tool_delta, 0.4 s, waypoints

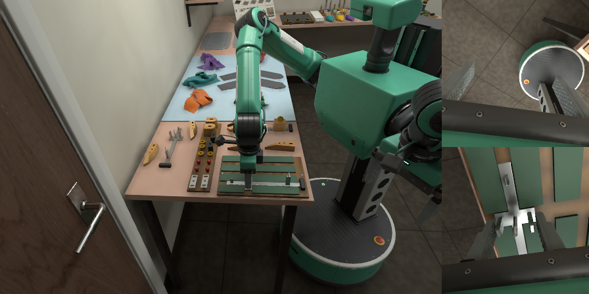R 49 630 607, 0 100 -1, 11 1 99, 54. L 324 434 345, 0 100 0, -37 0 93, 110. Base. Camera 1492, -4 63 78, 100 7 0

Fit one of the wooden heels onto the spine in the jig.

R502503462500500498515 L500500500500500500500 B500500500
